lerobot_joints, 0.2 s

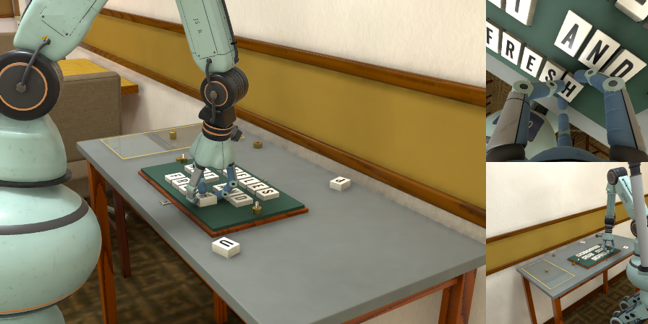R joints 31 24 133 40 29 36, 271 -118 34, 0 26 -96, -25 -93 -26, 29, tips 0 -12 139, 26 6 145, -28 7 145. Torso joints 240. Base. Camera -434 -941 498, 66 67 -34, 71 -71 0
{"j1.pos": 31.3, "j2.pos": 23.8, "j3.pos": 133.3, "j4.pos": 39.9, "j5.pos": 28.7, "j6.pos": 35.5, "grip.pos": 20, "thumb_x.pos": 0.0, "thumb_y.pos": -12.0, "thumb_z.pos": 139.5, "index_x.pos": 25.9, "index_y.pos": 6.4, "index_z.pos": 145.1, "middle_x.pos": -28.1, "middle_y.pos": 6.9, "middle_z.pos": 145.5, "t1.pos": 239.7, "forward.pos": 0.0, "left.pos": 0.0, "turn_left.pos": 0.0}

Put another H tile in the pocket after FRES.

{"j1.pos": 33.9, "j2.pos": 24.6, "j3.pos": 134.5, "j4.pos": 48.4, "j5.pos": 29.5, "j6.pos": 24.1, "grip.pos": 28, "thumb_x.pos": 0.0, "thumb_y.pos": -22.1, "thumb_z.pos": 142.0, "index_x.pos": 30.8, "index_y.pos": 10.9, "index_z.pos": 145.5, "middle_x.pos": -31.5, "middle_y.pos": 11.4, "middle_z.pos": 145.5, "t1.pos": 239.7, "forward.pos": 0.1, "left.pos": 0.1, "turn_left.pos": 0.0}
